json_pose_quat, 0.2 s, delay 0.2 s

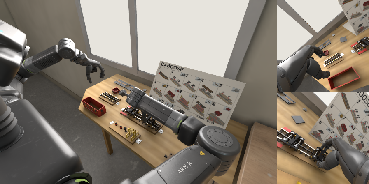R 492 7 53, 1 1 -100, 100 0 1, 44, tips 15 16 125, 24 75 125, 6 75 125, -10 43 56, -22 42 51. L 441 345 197, 0 0 -100, -100 0 0, 60, tips 15 -9 124, 24 -84 125, 7 -84 126, -10 -40 66, -21 -39 60. Base. Camera 53 -312 586, 62 54 -56, 64 -77 -3
{"right": {"position": [0.492, 0.007, 0.053], "rotation": [0.002, -0.706, -0.708, -0.005], "gripper": 0.044, "thumb": [0.015, 0.016, 0.125], "index": [0.024, 0.075, 0.125], "middle": [0.006, 0.075, 0.125], "ring": [-0.010, 0.043, 0.056], "little": [-0.022, 0.042, 0.051]}, "left": {"position": [0.441, 0.345, 0.197], "rotation": [0.002, 0.708, -0.706, -0.001], "gripper": 0.060, "thumb": [0.015, -0.009, 0.124], "index": [0.024, -0.084, 0.125], "middle": [0.007, -0.084, 0.126], "ring": [-0.010, -0.040, 0.066], "little": [-0.021, -0.039, 0.060]}, "base": [0.000, 0.000, 0.000]}

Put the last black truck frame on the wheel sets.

{"right": {"position": [0.492, 0.008, 0.046], "rotation": [-0.002, -0.709, -0.705, 0.000], "gripper": 0.029, "thumb": [0.016, 0.032, 0.122], "index": [0.023, 0.067, 0.125], "middle": [0.006, 0.067, 0.124], "ring": [-0.011, 0.043, 0.056], "little": [-0.021, 0.041, 0.051]}, "left": {"position": [0.441, 0.345, 0.196], "middle": [0.006, -0.084, 0.126], "ring": [-0.010, -0.040, 0.065], "little": [-0.021, -0.039, 0.059]}}
